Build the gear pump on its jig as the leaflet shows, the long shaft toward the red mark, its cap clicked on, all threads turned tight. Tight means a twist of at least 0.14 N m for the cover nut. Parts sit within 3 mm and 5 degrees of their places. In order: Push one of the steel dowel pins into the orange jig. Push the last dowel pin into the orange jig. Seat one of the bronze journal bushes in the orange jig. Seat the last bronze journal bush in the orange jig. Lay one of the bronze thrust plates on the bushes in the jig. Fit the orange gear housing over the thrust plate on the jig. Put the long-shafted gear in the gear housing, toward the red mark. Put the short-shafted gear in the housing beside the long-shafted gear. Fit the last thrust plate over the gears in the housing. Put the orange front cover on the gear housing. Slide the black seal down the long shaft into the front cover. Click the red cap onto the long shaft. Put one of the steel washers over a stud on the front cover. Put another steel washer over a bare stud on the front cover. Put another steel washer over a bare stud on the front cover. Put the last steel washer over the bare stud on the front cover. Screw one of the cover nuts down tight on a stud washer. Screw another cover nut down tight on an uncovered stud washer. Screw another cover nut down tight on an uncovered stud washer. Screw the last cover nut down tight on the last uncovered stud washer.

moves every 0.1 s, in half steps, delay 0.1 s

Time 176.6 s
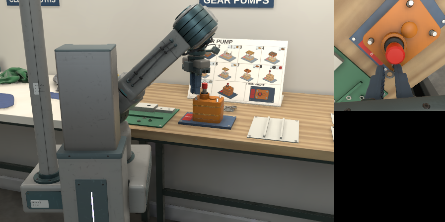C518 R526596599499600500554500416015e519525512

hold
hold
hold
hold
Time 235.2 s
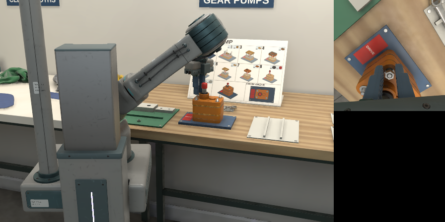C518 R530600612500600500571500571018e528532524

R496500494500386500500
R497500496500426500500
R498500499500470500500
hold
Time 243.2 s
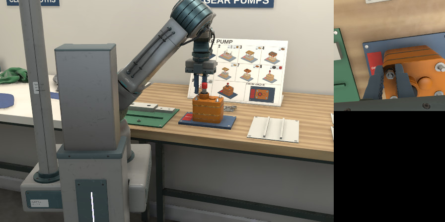C518 R531600612500600500597500474018e517520528

R493502497500378500500
R495500497500380500500
R495500497500380500500
R495500496500380500500e540556490
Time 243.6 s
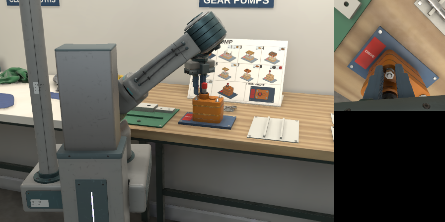C518 R530600612500600500584500555018e527531524

R496500494500380500500
R496500494500388500500
R497502496500426500500
hold
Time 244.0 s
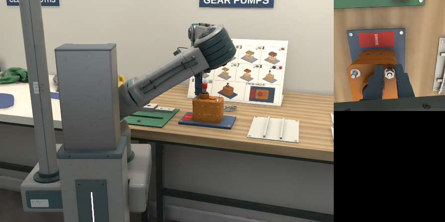C518 R529600611500600500519500598018e534541523

R500500500
hold
hold
R501500503500546500482e491486505
R502500505500592500500
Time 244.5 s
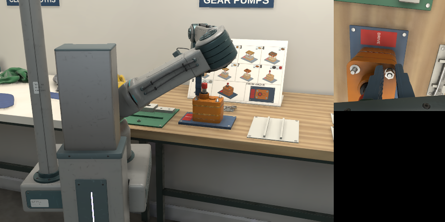C518 R529600611500600500514500599018e535543523

R501500507500618500500
R504500506500620500500e464446510
R504498506500620500500
R505498504500620500500
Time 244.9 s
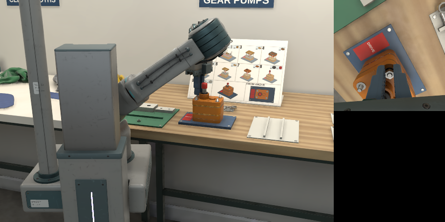C518 R530600612500600500576500565012e529534524

R507498503500620500500e457448515
R507498503500620500500e459452516
R506498501500620500500e456452519
R506498501500612500500
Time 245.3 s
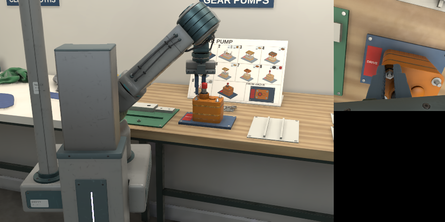C518 R531600612499600500599501488012e521524526

R504498500501574498500
hold
R501498503500506500500
hold
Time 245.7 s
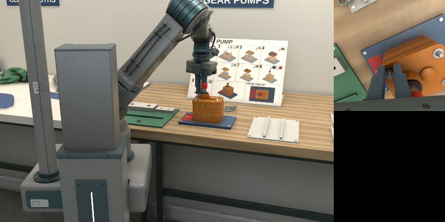C518 R532601612500600500579500438012e514517529

hold
R498498504500452500510
R496498505500404500505
R495500502500380500500
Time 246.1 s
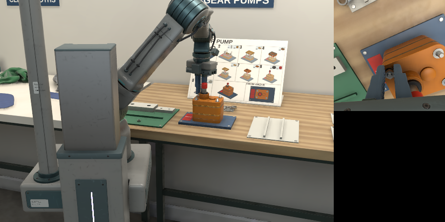C518 R532600612500600500584500446022e515518529

R494502499500380500500e551556482
R494500499500380500500
R495500497500380500500
R495500496500380500500
